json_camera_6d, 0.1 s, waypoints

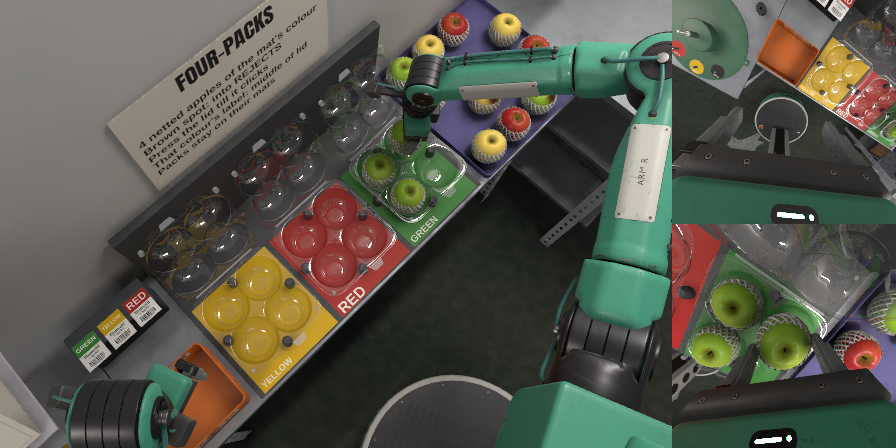R 155 -196 1222, -5 30 95, 2 -95 30, 73. L -210 255 746, 1 33 95, 40 -87 30, 110. Base. Camera 1193, 0 -32 -95
{"right": {"position": [0.155, -0.196, 1.222], "rotation": [-0.999, -0.028, -0.039, 0.015, -0.953, 0.302], "gripper": 0.073}, "left": {"position": [-0.210, 0.255, 0.746], "rotation": [-0.917, -0.376, 0.136, 0.400, -0.867, 0.297], "gripper": 0.110}, "base": [0.000, 0.000, 0.000]}

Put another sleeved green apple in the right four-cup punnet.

{"right": {"position": [0.154, -0.184, 1.254], "rotation": [-0.998, -0.030, -0.046, 0.015, -0.953, 0.302], "gripper": 0.069}, "left": {"position": [-0.209, 0.255, 0.745], "rotation": [-0.917, -0.377, 0.135, 0.400, -0.868, 0.296], "gripper": 0.110}, "base": [0.000, 0.000, 0.000]}
